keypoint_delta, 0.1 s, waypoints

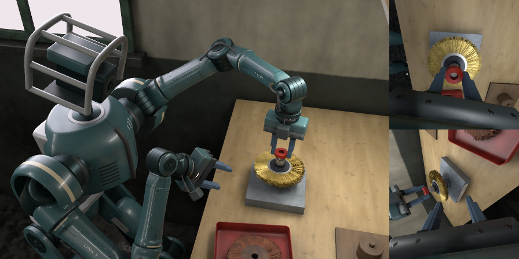R 60 803 845, 71 60 37, -53 80 -27, 50. L 237 792 938, -1 100 1, 92 1 -39, 35. Base. Camera 1800, -1 60 80, 100 2 0

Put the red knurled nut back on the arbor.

R501500499499500501499500502 L502502501460499504537500492 B500500500
